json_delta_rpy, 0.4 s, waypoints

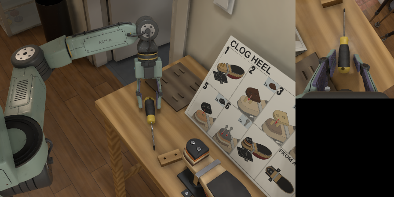R 630 200 840, -15 -40 -90, -94 34 0, 46. Base. Camera 319 -461 1691, 28 60 -75, 91 -42 0

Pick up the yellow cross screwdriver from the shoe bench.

{"arm": {"position": {"x": -2.1, "y": -5.2, "z": -11.8}, "rotation": {"roll": 0.3, "pitch": -0.3, "yaw": 0.0}, "grip": 0.24}}
